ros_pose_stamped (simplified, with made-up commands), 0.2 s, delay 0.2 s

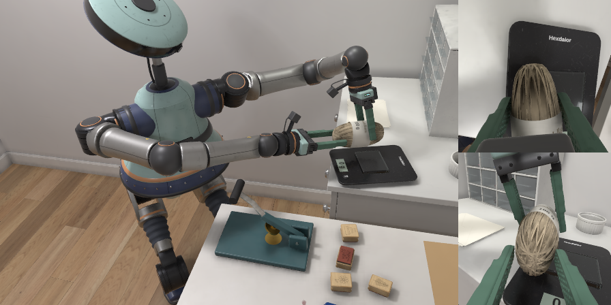R 383 396 128, 19 97 -17, 98 -20 0, 48. L 415 485 127, 33 3 -95, 90 -31 30, 54. Camera 1118 -287 816, -74 33 -59, 47 88 -10
right_pose: {position: {x: 0.3834, y: 0.3964, z: 0.1285}, orientation: {x: -0.592, y: -0.485, z: -0.499, w: 0.407}}
right_gripper: {position: 0.0477}
left_pose: {position: {x: 0.4145, y: 0.4847, z: 0.1268}, orientation: {x: 0.797, y: 0.581, z: 0.141, w: 0.086}}
left_gripper: {position: 0.0540}

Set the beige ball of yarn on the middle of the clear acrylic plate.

right_pose: {position: {x: 0.4360, y: 0.3912, z: 0.1173}, orientation: {x: -0.610, y: -0.462, z: -0.514, w: 0.388}}
right_gripper: {position: 0.0467}
left_pose: {position: {x: 0.4750, y: 0.4757, z: 0.1155}, orientation: {x: 0.819, y: 0.548, z: 0.143, w: 0.091}}
left_gripper: {position: 0.0529}
